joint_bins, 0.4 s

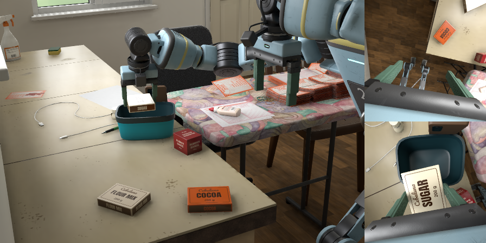R joints 93 50 -33 65 44 -111 96, 576 -569 859, -2 -21 -98, -98 19 -2, 84. L joints 142 7 -84 93 110 -97 88, 431 -40 1015, 0 0 -100, 0 -100 0, 110. Torso joints 328. Camera 985 720 1326, -37 -85 -38, -91 41 -4

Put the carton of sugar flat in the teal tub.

118 140 137 121 129 132 140 186 128 128 128 128 128 128 128 255 128
